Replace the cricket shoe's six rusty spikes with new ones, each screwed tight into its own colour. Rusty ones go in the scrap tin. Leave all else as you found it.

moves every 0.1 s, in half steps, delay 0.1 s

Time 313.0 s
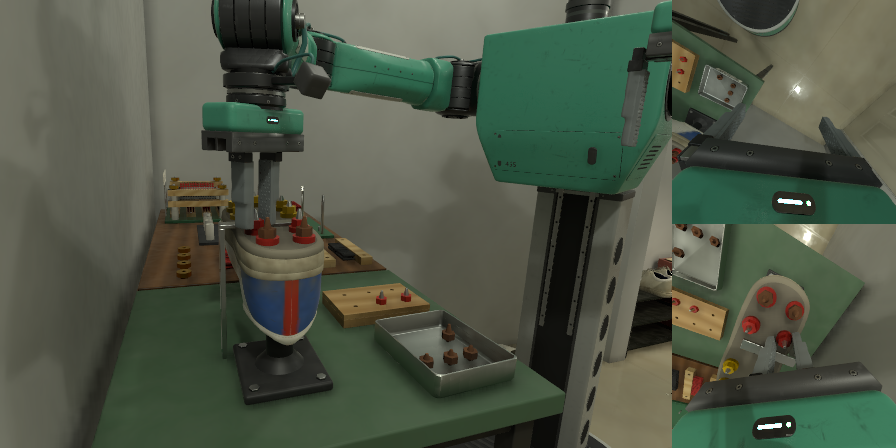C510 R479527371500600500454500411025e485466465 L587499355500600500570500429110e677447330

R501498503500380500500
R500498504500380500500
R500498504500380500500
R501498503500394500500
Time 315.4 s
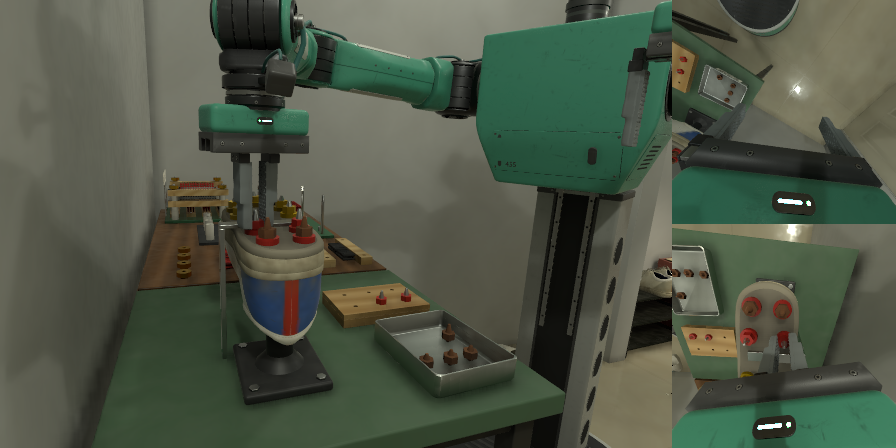C510 R479528371500600500413500450015e486465465 L587499355500600500570500429110e677447330

R500498504498612499500
R500498504500612500500
R500498504500612500500
R502498505498612499500
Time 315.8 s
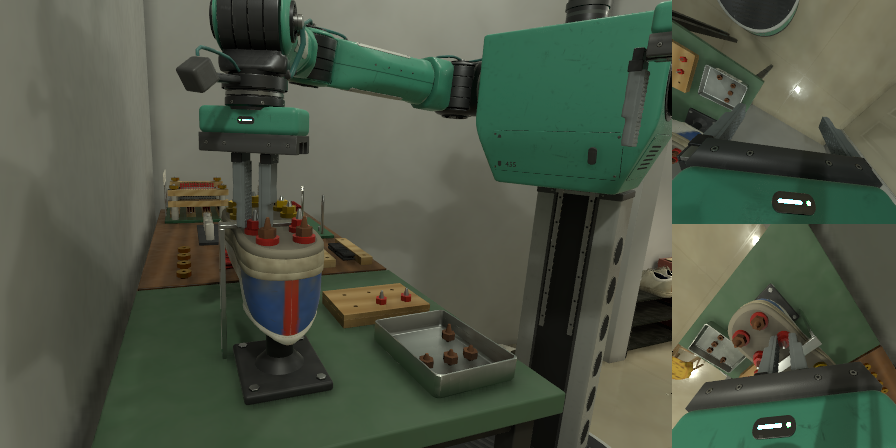C510 R479528371500600500405500531015e486464465 L587499355500600500570500429110e677447330

R502498505498612499500
R502498505500608500500
R503498504501584498500
R503498504501560498500
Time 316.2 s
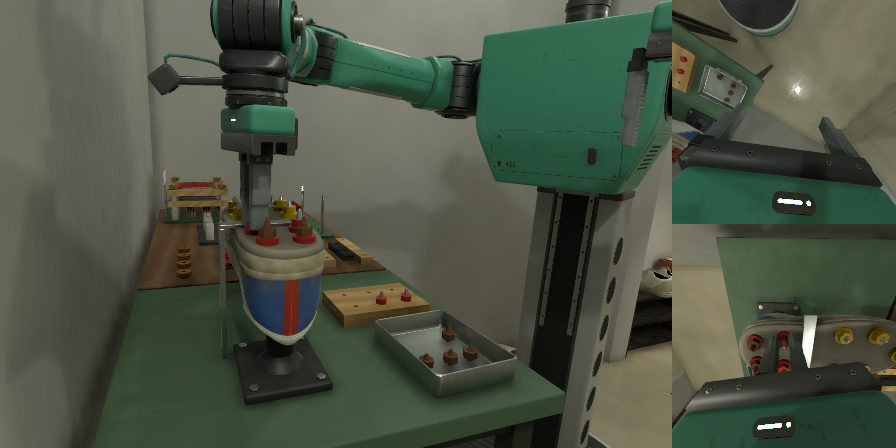C510 R479528371499600500455500589015e486463465 L587499355500600500570500429110e677447330

R503498504500544500500
R503498504498536499500
R503498504498532499500
R503498504500530500500e504498495
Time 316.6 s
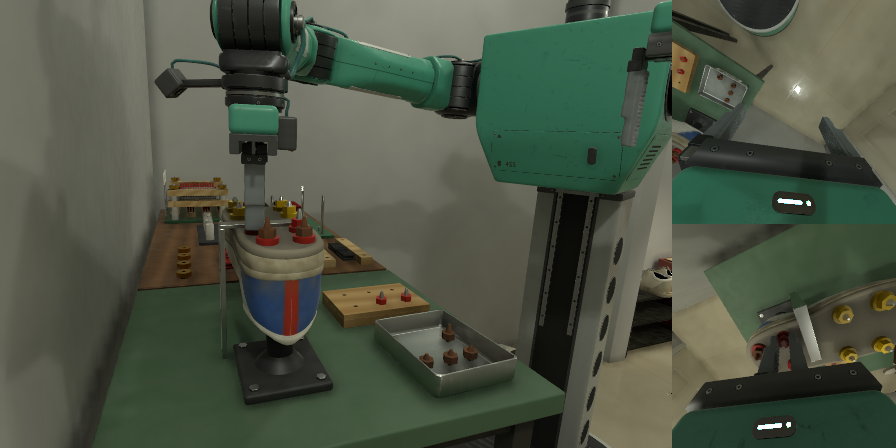C510 R479528371499600500486500599015e486463465 L587499355500600500570500429110e677447330

R503498504501530498500
R503498504499532497500
R503498504498532499500
R503498504500530500500
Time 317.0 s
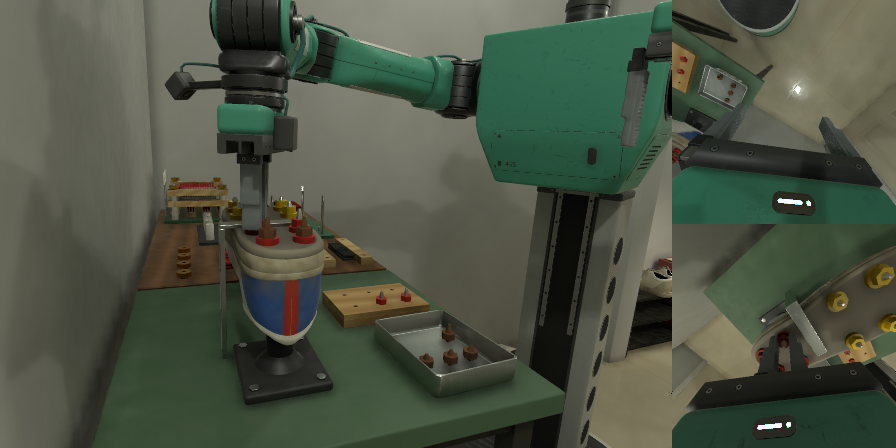C510 R479528371500600500509500600015e486462465 L587499355500600500570500429110e677447330

R503498504500530500500
R503498504500530500500
R503496504500524500500
R503496504498516499500
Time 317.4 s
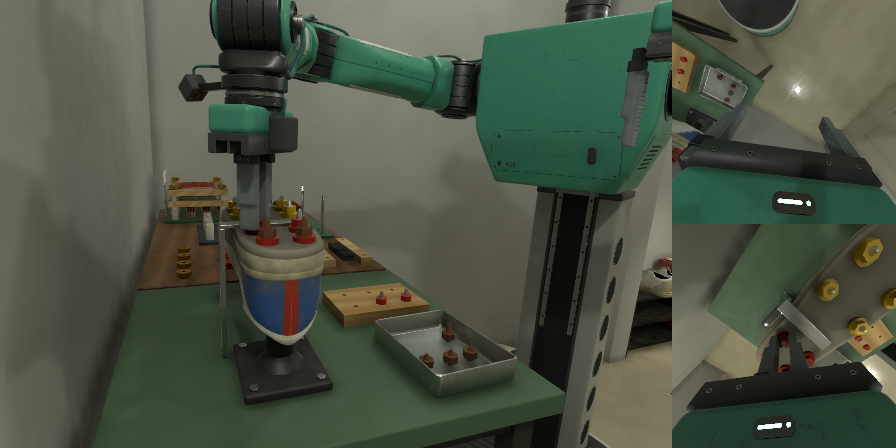C510 R479528371499600501530500595015e486462465 L587499355500600500570500429110e677447330

R501498503500498500500
hold
hold
hold
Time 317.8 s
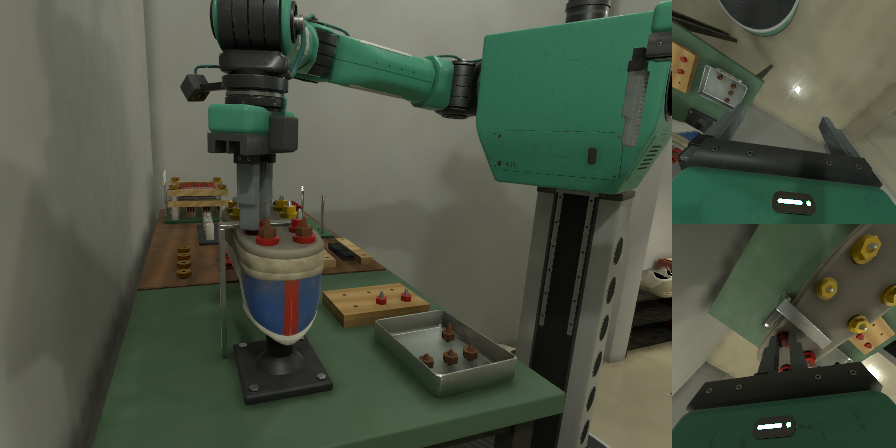C510 R479528371499600501531500595015e486462464 L587499355500600500570500429110e677447330

hold
R500498504500500500510
hold
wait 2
R504482497498512499500
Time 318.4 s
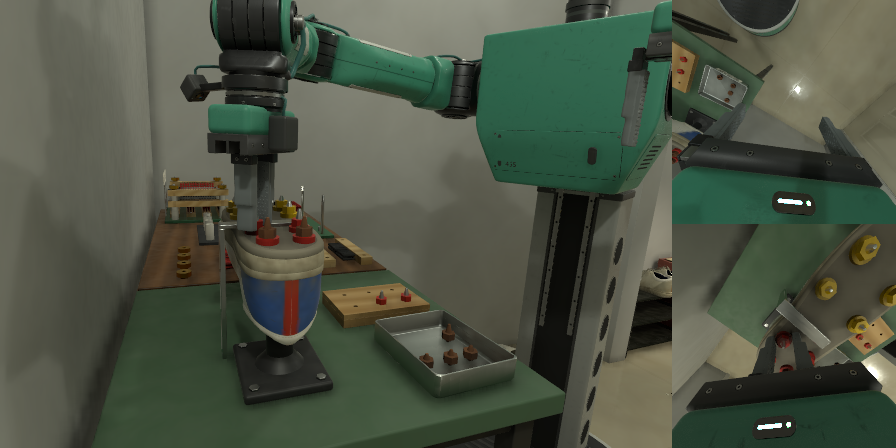C510 R479528371499600501531499595025e486462464 L587499355500600500570500429110e677447330

R507466490498524499500
R519468469500536500500
R530482450500544500503
R526502455498540499500
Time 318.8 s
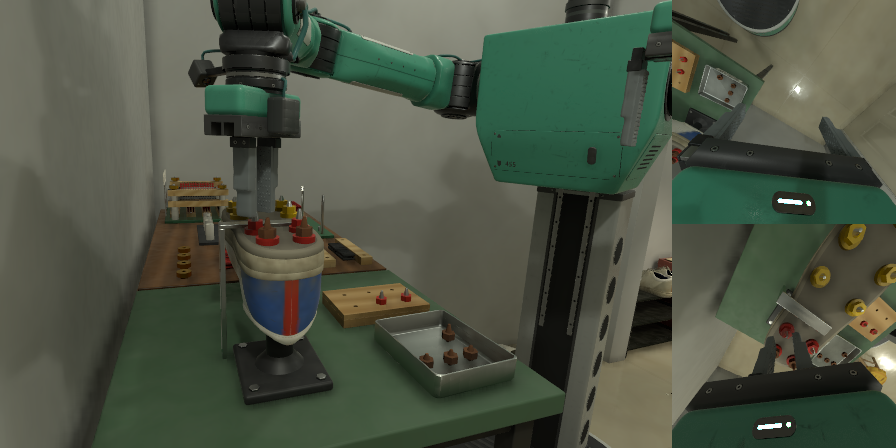C510 R481523368500600500545500589025e488460461 L587499355500600500570500429110e677447330

R514516476498530499500
R503520495500516500500
R499514502
R501508503497500501500
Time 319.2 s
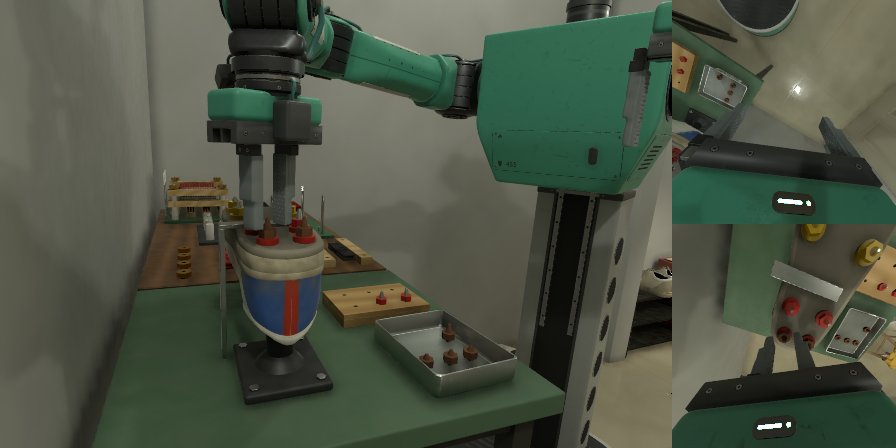C510 R484525361500600500564500577028e493462455 L587499355500600500570500429110e677447330

hold
hold
hold
hold
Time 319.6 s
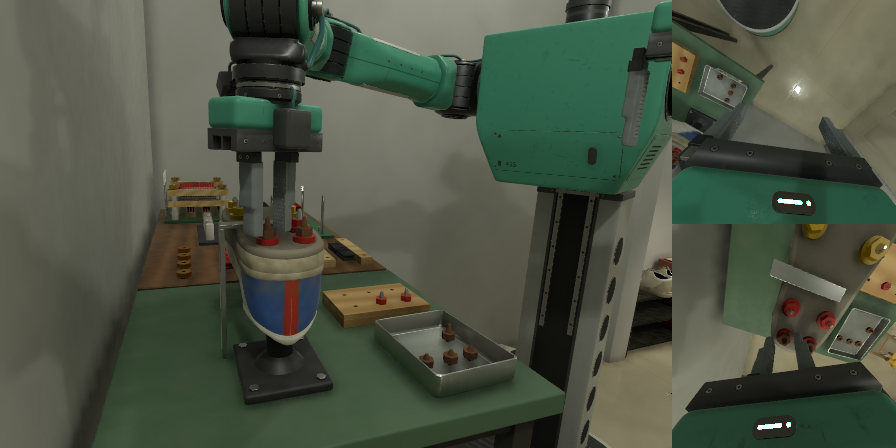C510 R485527361500600499564501577028e492462455 L587499355500600500570500429110e677447330

R499500506501498498500
R501504507503498499472
hold
hold
hold
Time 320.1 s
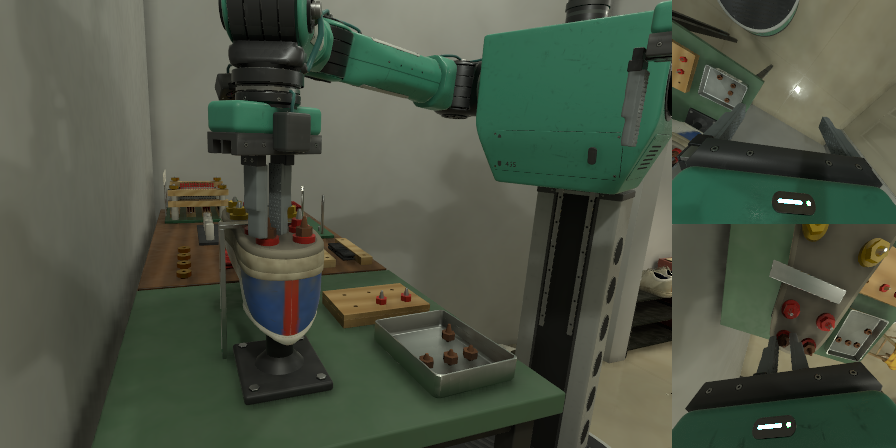C510 R485527361500600501564500577016e493463454 L587499355500600500570500429110e677447330

hold
hold
R500498504500476500500
R500498504500448500500
R500498504500418500500
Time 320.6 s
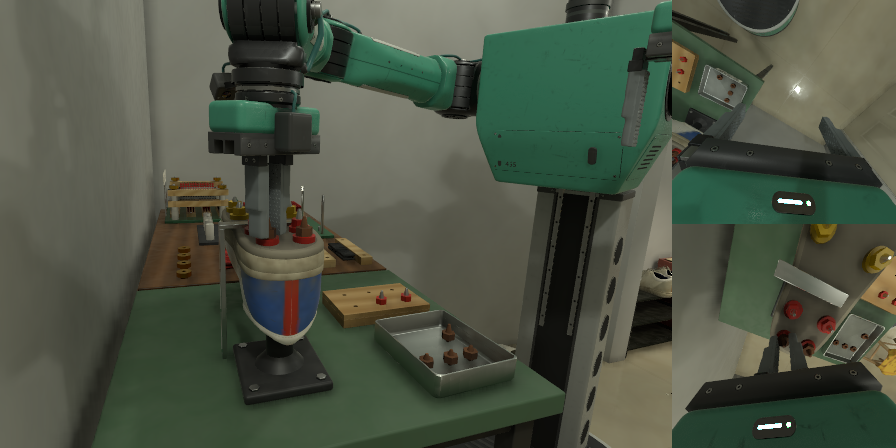C510 R485527361500600501554499584015e493463454 L587499355500600500570500429110e677447330

R500498504500392500500
R500498504499382502500
R500498504499378502500
R500498504500378500500
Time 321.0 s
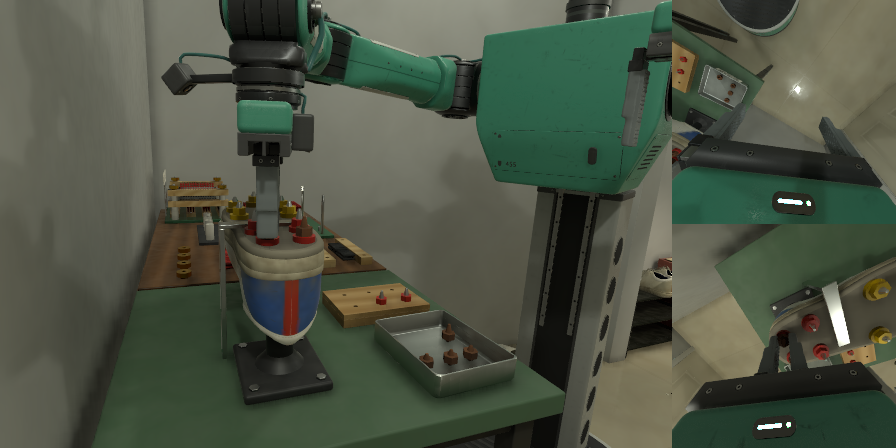C510 R485527361500600500479500598015e492464455 L587499355500600500570500429110e677447330

R500498504500380500500
R500498504500380500500
R501498503500378500500
R501498503500378500500
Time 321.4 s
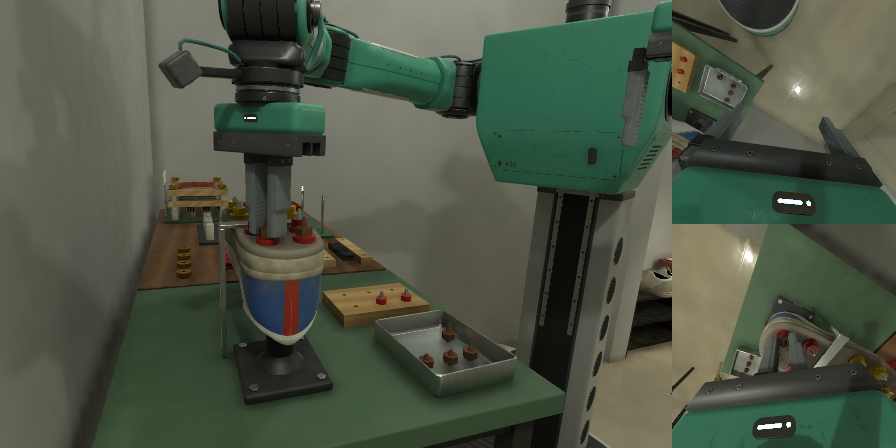C510 R485527361500600501411500545015e492465455 L587499355500600500570500429110e677447330

R501498503498378499500
R501498503498380499500
R501498503499380502500
R501498503499378502500
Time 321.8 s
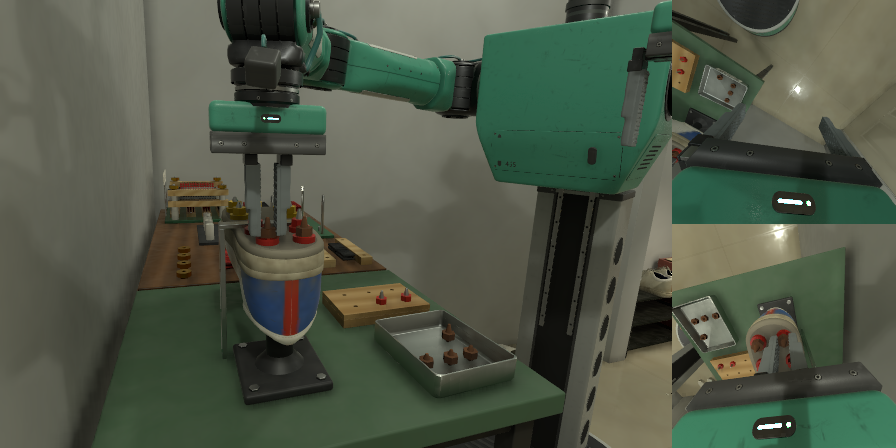C510 R484527361500600501409500458015e492466455 L587499355500600500570500429110e677447330

R503498504500378500500
R503498504500378500500
R503498504500378500500
R503498504500380500500
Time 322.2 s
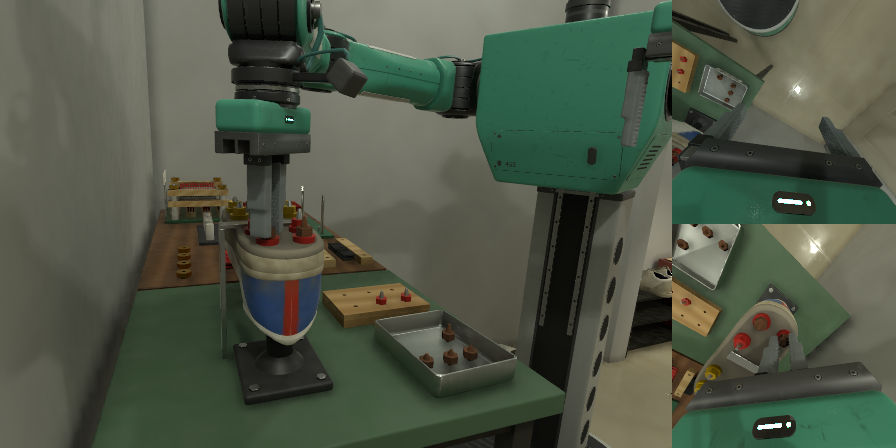C510 R484527361500600500476500403015e492467455 L587499355500600500570500429110e677447330

R503498504500378500500
R502498505500378500500
R502498505500384500500
R502498505500408500500
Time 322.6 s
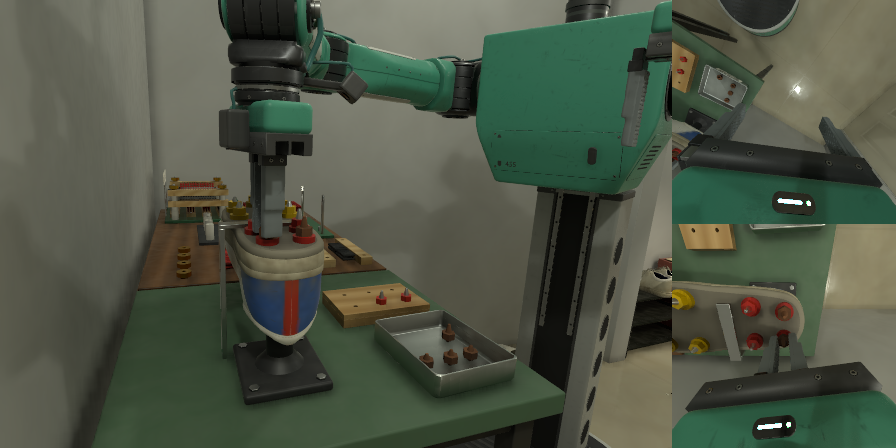C510 R484527361500600500561500421015e492468455 L587499355500600500570500429110e677447330

R502498505500436500510
R502500505500468500500
R502498505500490500500
hold
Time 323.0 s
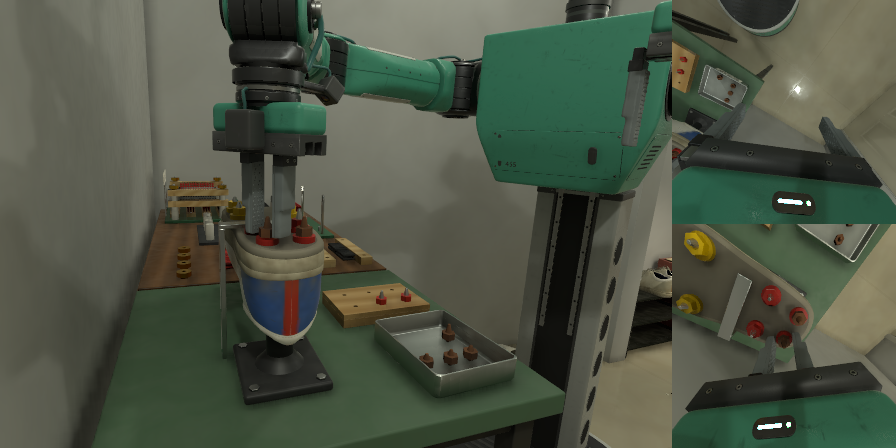C510 R485527361500600500587500450025e492469455 L587499355500600500570500429110e677447330

hold
hold
R501498503500550500500e506496492
R501498503500600500500
R501498503500620500500
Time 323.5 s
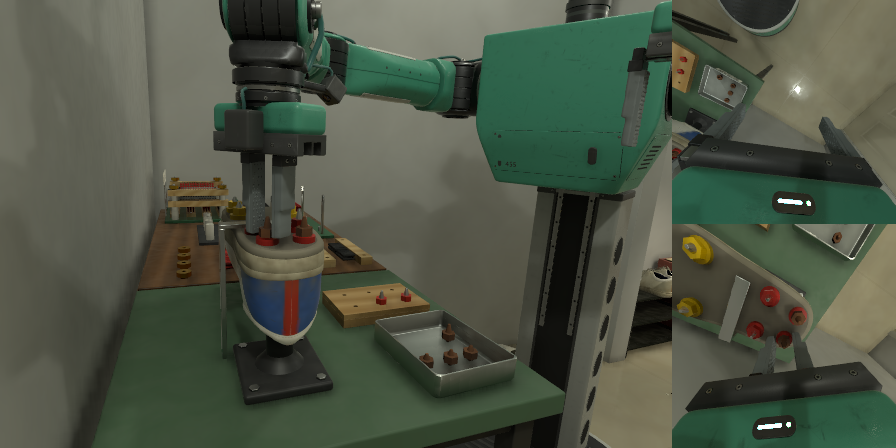C510 R485527361500600500579500439025e492468455 L587499355500600500570500429110e677447330

R498498504498620499500
R498498504498622499500
R500498504498620499500
R501498503500620500500
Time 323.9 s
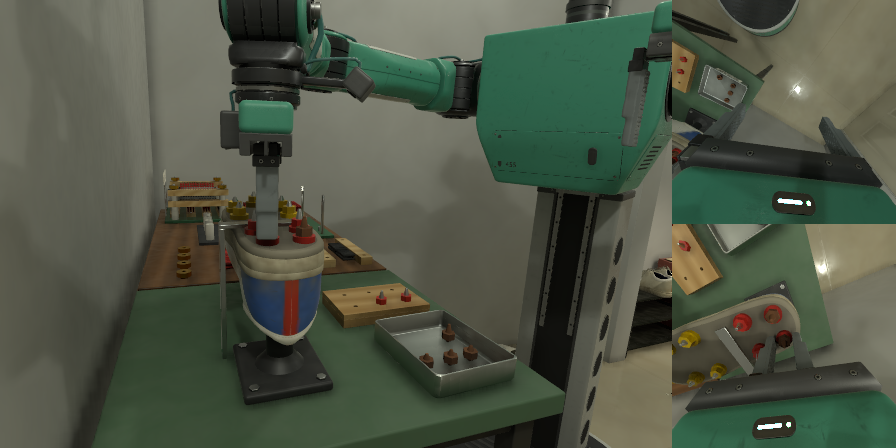C510 R484527361500600500503500400025e492467455 L587499355500600500570500429110e677447330

R501498503500620500500
R501498503498622499500
R500498504498622499500
R500498504501622498500e507490494
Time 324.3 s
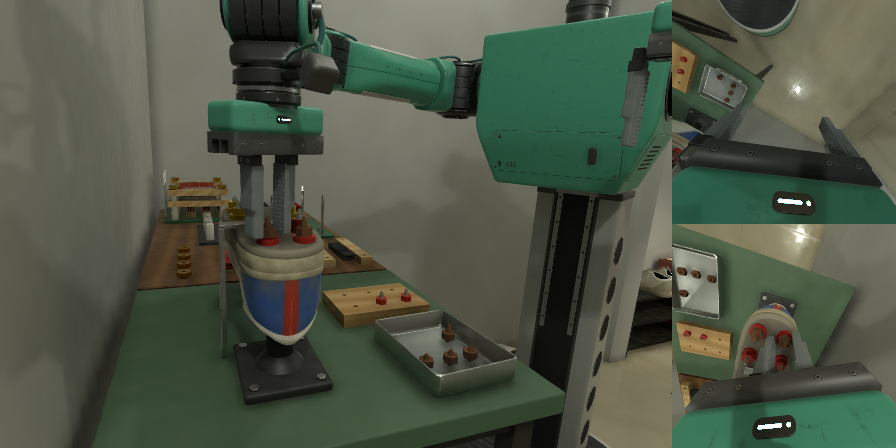C510 R485527361500600500424500436025e492467455 L587499355500600500570500429110e677447330

R501498503501622498500
R501496503500620500500
R500498504500620500500
R500498504500620500500
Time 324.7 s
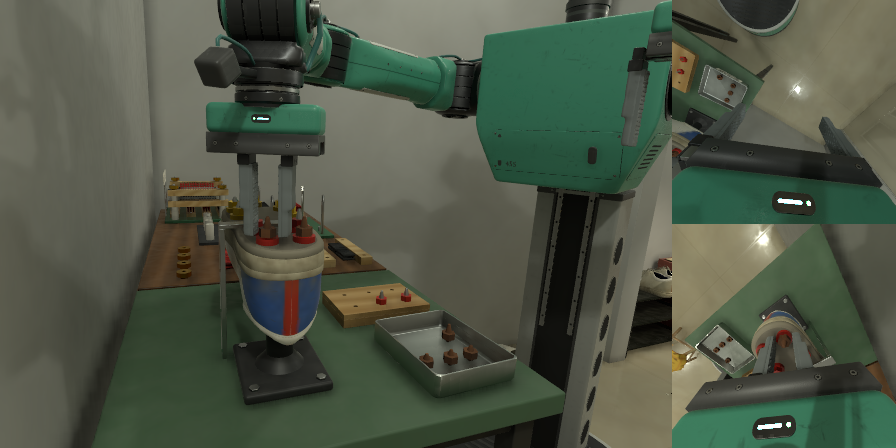C510 R485527361500600501402500520025e492465455 L587499355500600500570500429110e677447330

R501498503500622500500
R501498503500622500500
R501498503500622500500
R500498504500620500500
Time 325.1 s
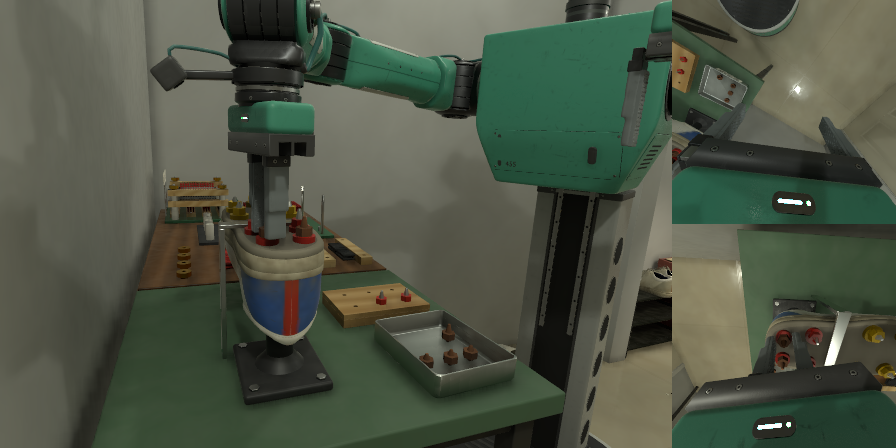C510 R485527361500600501455500589025e492464455 L587499355500600500570500429110e677447330

R501496503500620500500
R501496503500620500500
R501498503500618500500
R500500504500604500500
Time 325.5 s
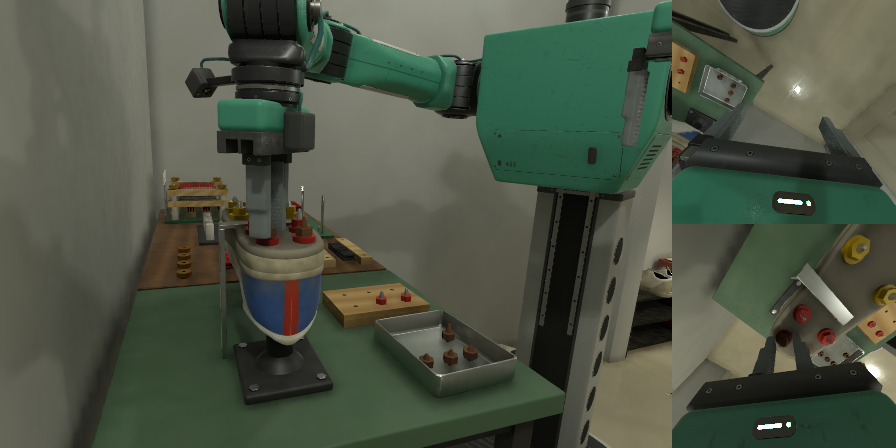C510 R485527361500600501541499591025e493463455 L587499355500600500570500429110e677447330

R500498504498584499500
R500498504498550499500
R500498504500518500475
hold
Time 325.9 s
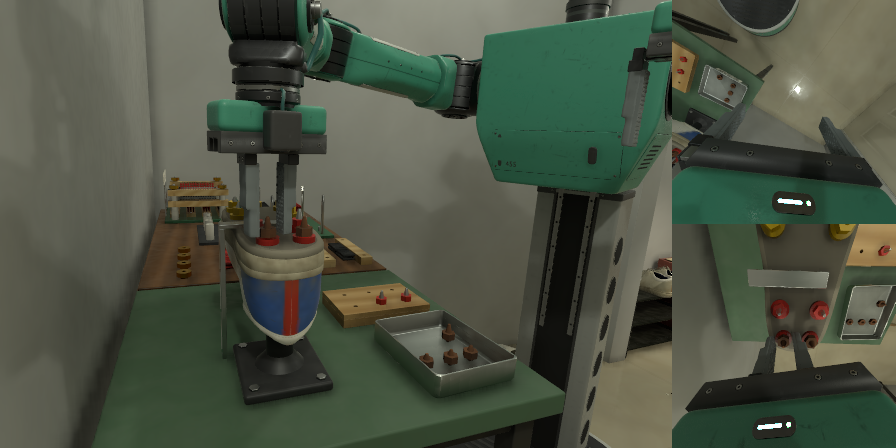C510 R485527361500600500586500552025e492462455 L587499355500600500570500429110e677447330

hold
hold
hold
hold
R503498504500450500500
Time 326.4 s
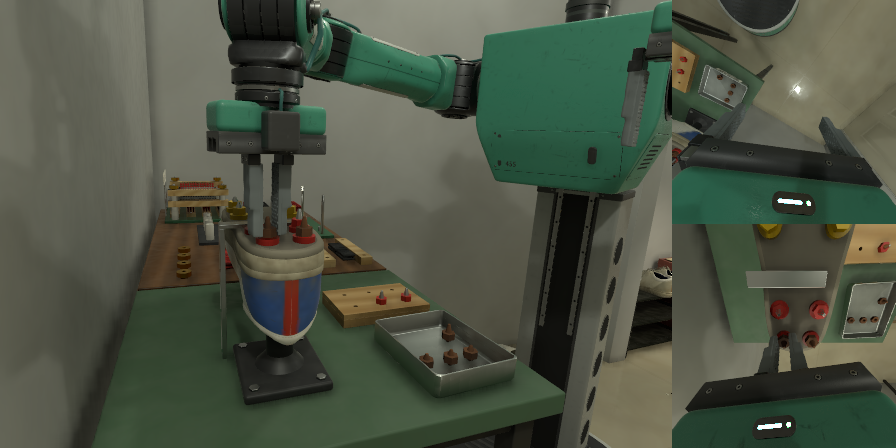C510 R484527361500600500586500551015e492462455 L587499355500600500570500429110e677447330

R503498504500400500500
R503498504500380500500
R503498504500380500500
R503498504500378500500
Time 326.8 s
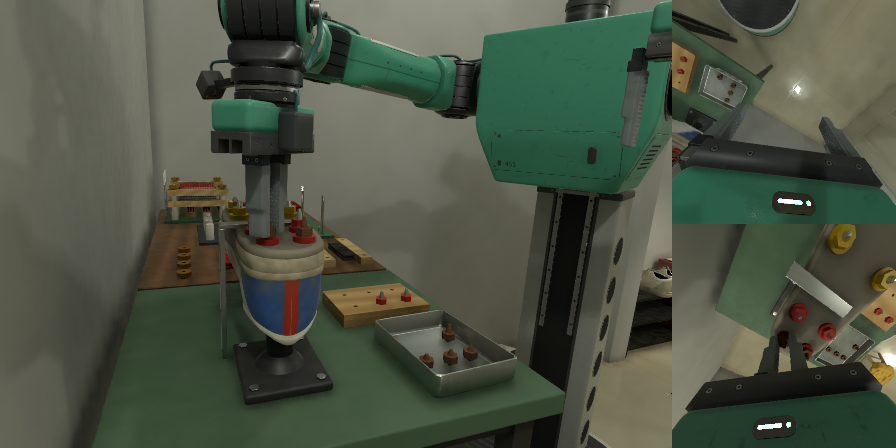C510 R484527361500600500535500594015e492463455 L587499355500600500570500429110e677447330

R503498504500378500500
R503498504500378500500
R503498504500378500500
R502498505500376500500
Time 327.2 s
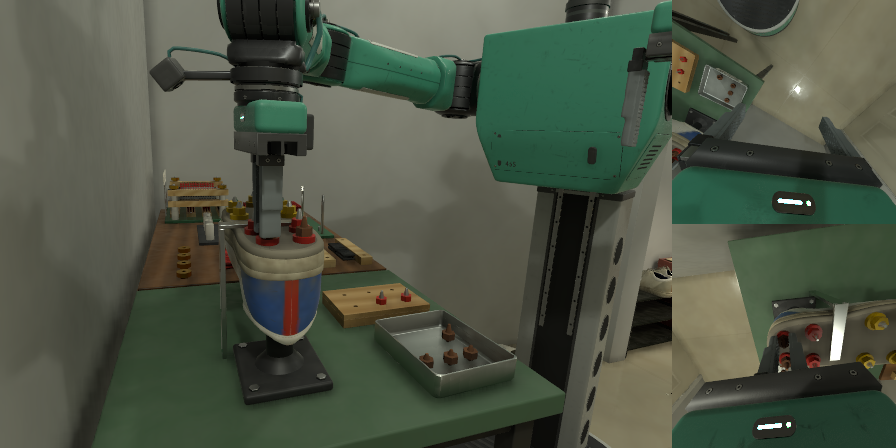C510 R484527361500600500449500586015e492465455 L587499355500600500570500429110e677447330

R502498505500376500500
R502498505500378500500
R502498505500378500500
R502498505500378500500
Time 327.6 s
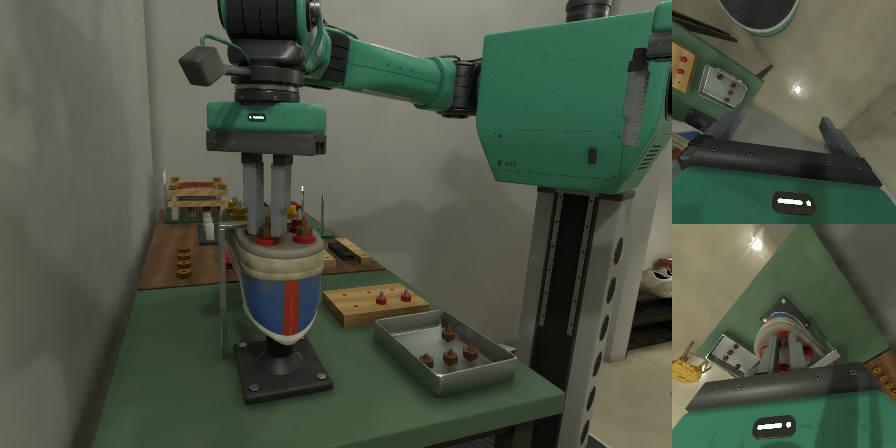C510 R484527361500600501401500514015e492466455 L587499355500600500570500429110e677447330

R502498505500376500500
R502498505500378500500
R502498505500378500500
R500498504500376500500
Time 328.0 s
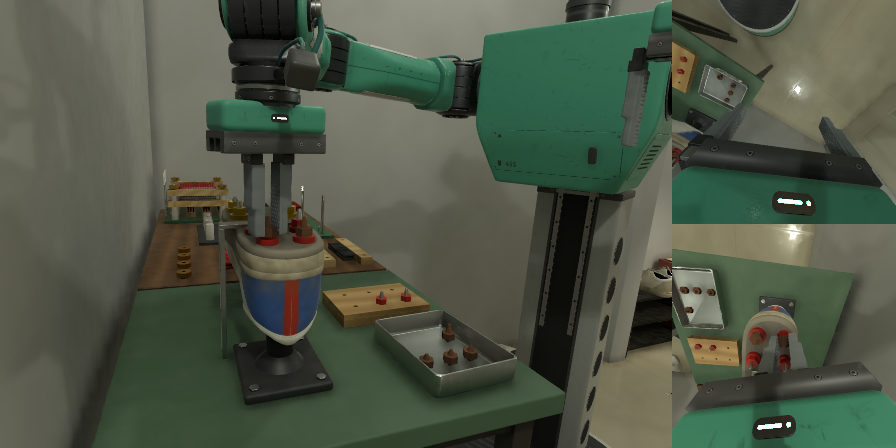C510 R485527361500600501428500431015e492467455 L587499355500600500570500429110e677447330

R500498504500376500500
R500498504500378500500
R500498504500380500500
R500498504500378500500
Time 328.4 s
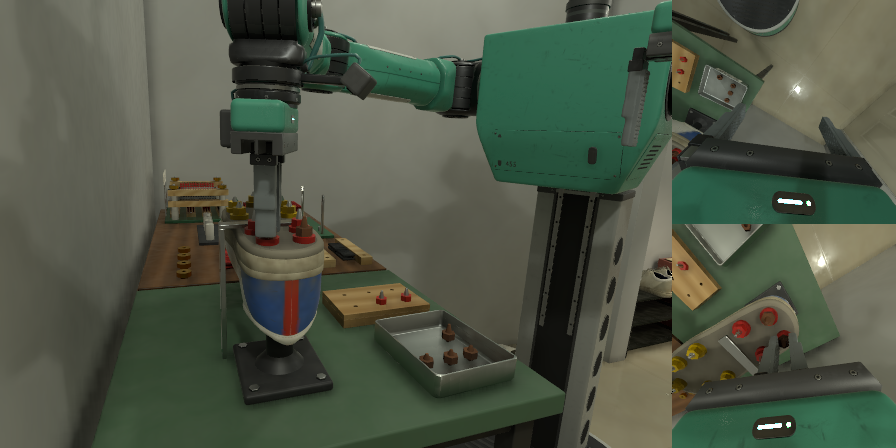C510 R485527361500600501509501400015e492468455 L587499355500600500570500429110e677447330

R500498504500382500500e504498495
R500498504500396500500
R500498504500416500510
R500498504500450500500
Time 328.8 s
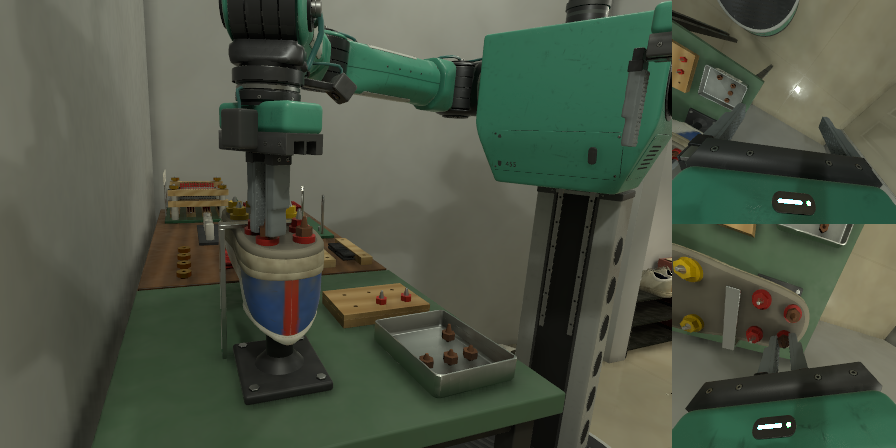C510 R485527361500600501579500438015e492467455 L587499355500600500570500429110e677447330

hold
hold
hold
hold
R501498503498550499500
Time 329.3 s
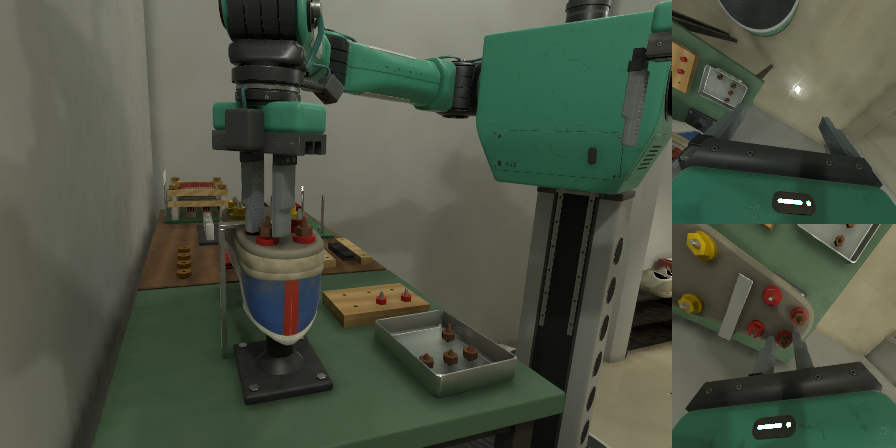C510 R485527361500600501587500450025e492468455 L587499355500600500570500429110e677447330

R501498503498600499500
R501498503500620500500
R501498503500620500500
R501496503500620500500
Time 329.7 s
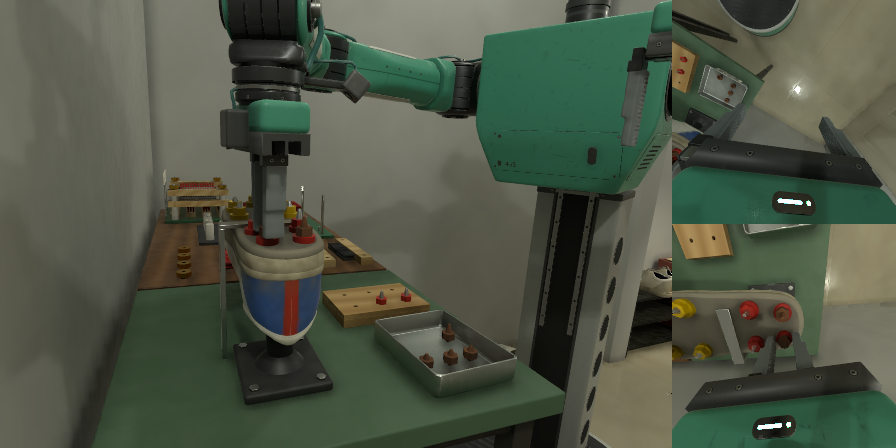C510 R485527361500600500535500407025e492467455 L587499355500600500570500429110e677447330

R500496504498622499500
R500498504498622499500
R498498504500622500500
R501498503500622500500
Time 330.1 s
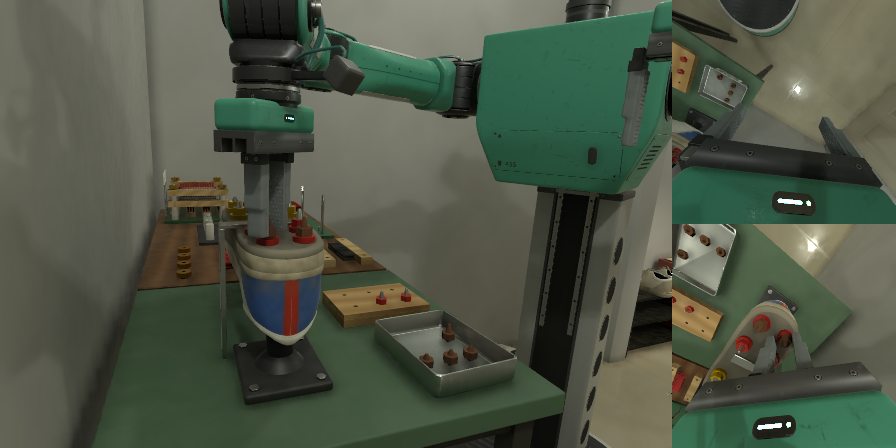C510 R484527361500600500449500414025e492467455 L587499355500600500570500429110e677447330

R501498503498620499500
R500498504498620499500
R500498504500622500500e506494492
R501498503500622500500
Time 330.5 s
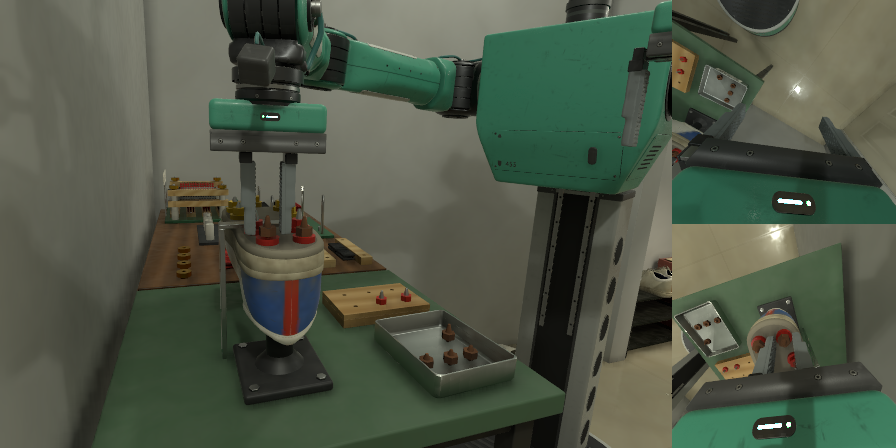C510 R484527361500600500401500486025e492466455 L587499355500600500570500429110e677447330

R501498503498620499500
R501500503498620499500
R500498504501622498500
R501498503501620498500
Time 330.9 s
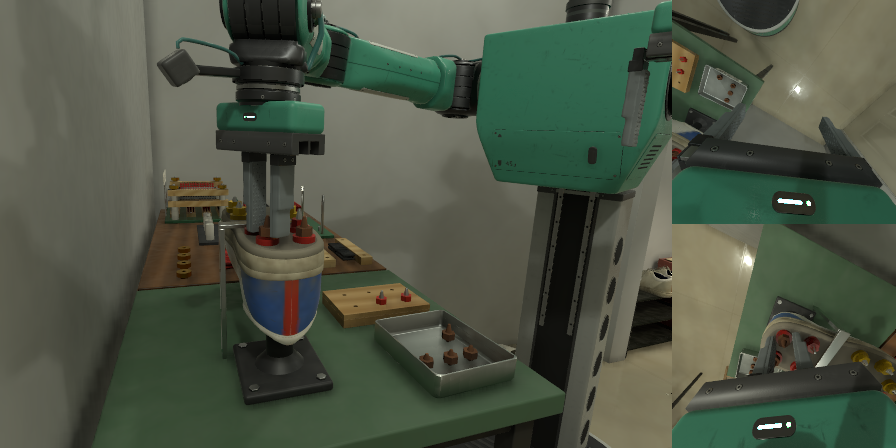C510 R485527361500600500427500569025e492465455 L587499355500600500570500429110e677447330

R501498503500620500500
R500498504500620500500
R500496504500622500500
R500496504500622500500e506492492
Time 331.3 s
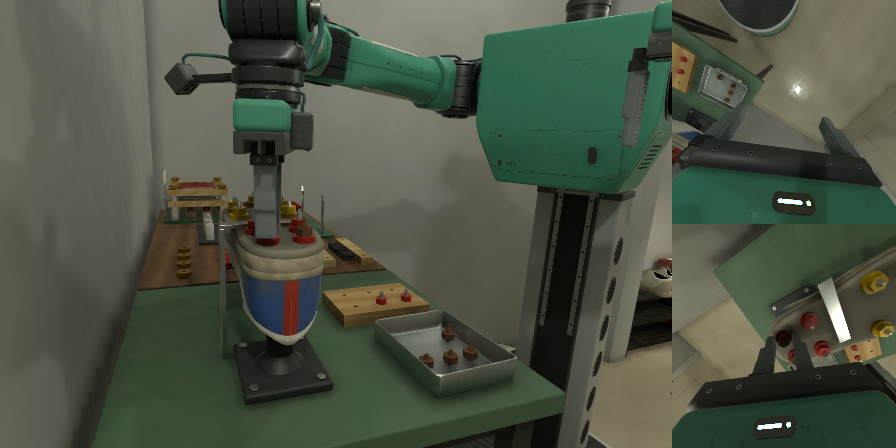C510 R485527361500600500508500600025e492464455 L587499355500600500570500429110e677447330

R501498503500618500500
R501498503498604499500
R501498503498584499500
R500498504500550500500
